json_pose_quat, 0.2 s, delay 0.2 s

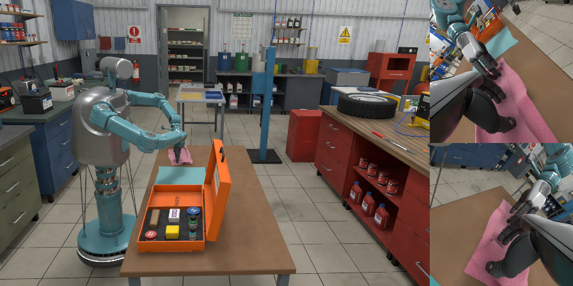R 460 -18 816, 1 1 -100, -8 100 1, 48, tips 16 16 124, 21 79 125, 4 79 125. L 445 120 816, 1 -1 -100, -29 96 -1, 42, tips 15 -18 124, 21 -75 125, 4 -75 125. Base. Camera 592 -1813 1580, 5 94 -34, 100 -5 3
{"right": {"position": [0.460, -0.018, 0.816], "rotation": [0.003, -0.042, 0.999, 0.006], "gripper": 0.048, "thumb": [0.016, 0.016, 0.124], "index": [0.021, 0.079, 0.125], "middle": [0.004, 0.079, 0.125]}, "left": {"position": [0.445, 0.120, 0.816], "rotation": [0.004, -0.145, 0.989, -0.006], "gripper": 0.042, "thumb": [0.015, -0.018, 0.124], "index": [0.021, -0.075, 0.125], "middle": [0.004, -0.075, 0.125]}, "base": [0.000, 0.000, 0.000]}

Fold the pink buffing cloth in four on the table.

{"right": {"position": [0.460, -0.021, 0.814], "rotation": [0.002, -0.043, 0.999, 0.006], "gripper": 0.046, "thumb": [0.015, 0.015, 0.124], "index": [0.021, 0.077, 0.125], "middle": [0.004, 0.077, 0.125]}, "left": {"position": [0.443, 0.118, 0.815], "rotation": [0.003, -0.145, 0.989, -0.007], "gripper": 0.041, "thumb": [0.016, -0.019, 0.124], "middle": [0.004, -0.076, 0.125]}}
